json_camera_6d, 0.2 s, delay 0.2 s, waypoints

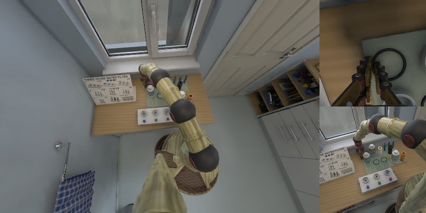R -145 -228 1192, 0 36 93, 100 2 -1, 5. Camera 1059, 0 -36 -93
{"arm": {"position": [-0.145, -0.228, 1.192], "rotation": [0.020, -0.933, 0.359, 1.000, 0.020, -0.005], "gripper": 0.005}}

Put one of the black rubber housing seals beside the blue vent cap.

{"arm": {"position": [-0.145, -0.232, 1.182], "rotation": [0.020, -0.933, 0.360, 1.000, 0.020, -0.005], "gripper": 0.000}}
